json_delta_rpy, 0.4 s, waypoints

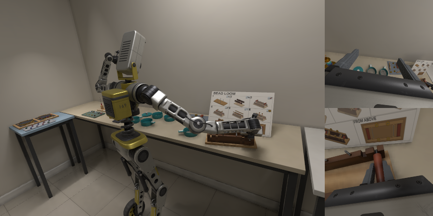R 503 -569 55, 66 36 -66, 48 -88 0, 23. L 298 384 526, 90 -4 -43, 4 -98 18, 110. Base. Camera -473 -974 592, 59 75 -31, 76 -64 -11

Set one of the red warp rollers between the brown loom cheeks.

{"right": {"position": {"x": 0.0, "y": 0.0, "z": -2.0}, "rotation": {"roll": -0.1, "pitch": 0.0, "yaw": 0.0}, "grip": 0.31}, "left": {"position": {"x": 0.8, "y": -0.4, "z": -0.5}}, "base": {"forward": 0.0, "left": -0.5, "turn_left": 0.1}}
